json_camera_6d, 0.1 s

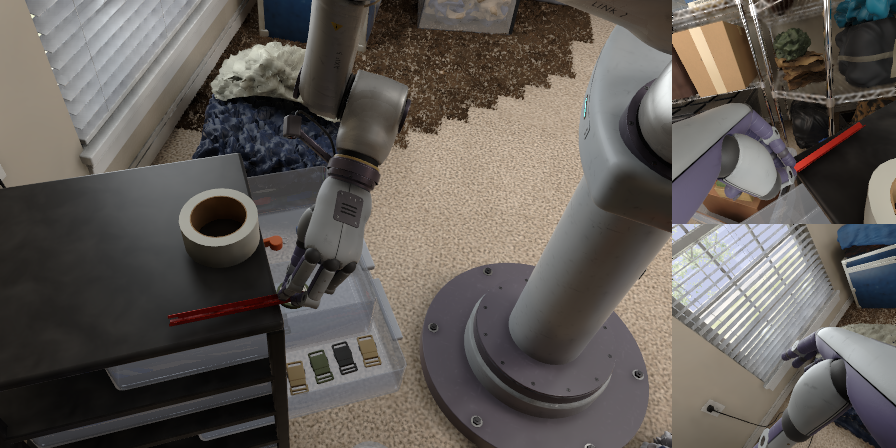R 51 -451 1007, -84 55 -1, -38 -56 73, 106, tips 16 -12 136, 28 115 137, 5 116 138, -18 116 134. L -57 81 701, -46 72 51, -8 -61 79, 0, tips 18 -46 135, 23 -60 137, 5 -62 137, -11 -28 71. Camera 1244, 5 -66 -75
{"right": {"position": [0.051, -0.451, 1.007], "rotation": [-0.400, -0.616, -0.679, -0.377, -0.565, 0.734], "gripper": 0.106, "thumb": [0.016, -0.012, 0.136], "index": [0.028, 0.115, 0.137], "middle": [0.005, 0.116, 0.138], "ring": [-0.018, 0.116, 0.134]}, "left": {"position": [-0.057, 0.081, 0.701], "rotation": [-0.885, -0.323, -0.335, -0.076, -0.609, 0.789], "gripper": 0.000, "thumb": [0.018, -0.046, 0.135], "index": [0.023, -0.060, 0.137], "middle": [0.005, -0.062, 0.137], "ring": [-0.011, -0.028, 0.071]}}

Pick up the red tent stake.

{"right": {"position": [0.051, -0.451, 1.007], "rotation": [-0.400, -0.616, -0.679, -0.377, -0.565, 0.734], "gripper": 0.106, "thumb": [0.016, -0.012, 0.136], "index": [0.028, 0.115, 0.137], "middle": [0.006, 0.116, 0.138], "ring": [-0.018, 0.116, 0.134]}, "left": {"position": [-0.036, 0.078, 0.706], "rotation": [-0.888, -0.318, -0.333, -0.078, -0.608, 0.790], "gripper": 0.000, "thumb": [0.018, -0.048, 0.135], "index": [0.023, -0.059, 0.137], "middle": [0.005, -0.061, 0.137], "ring": [-0.011, -0.028, 0.073]}}
